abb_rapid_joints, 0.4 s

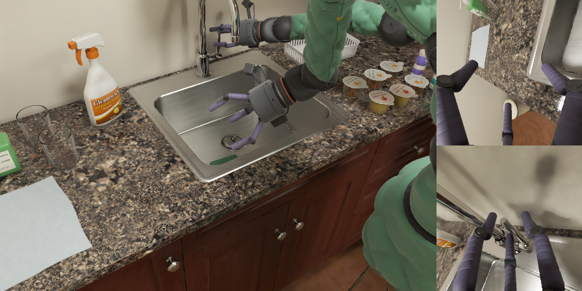R joints -6 86 7 25 95 17 57, 922 71 1042, 81 51 -28, 53 -85 0, 46. L joints -1 13 36 116 70 -67 125, 470 332 1062, 42 70 -57, 60 -69 -41, 102. Torso joints 336. Camera -113 714 1615, 64 -40 -66, -53 -85 0
T_ROB_R: MoveAbsJ [-6.1,86.4,6.9,25.1,94.7,17.4,57.4], vmax, fine, tool0;
T_ROB_R: g_MoveTo 45.8;
T_ROB_L: MoveAbsJ [-0.9,12.8,36.0,116.2,69.9,-66.9,124.8], vmax, fine, tool0;
T_ROB_L: g_MoveTo 102.0;
Set_torso [336.2];

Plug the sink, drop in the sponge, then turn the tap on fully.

T_ROB_R: MoveAbsJ [-5.9,84.3,10.6,24.1,97.2,17.9,55.0], vmax, fine, tool0;
T_ROB_R: g_MoveTo 15.8;
T_ROB_L: MoveAbsJ [-1.1,12.8,36.0,116.2,70.0,-66.9,124.7], vmax, fine, tool0;
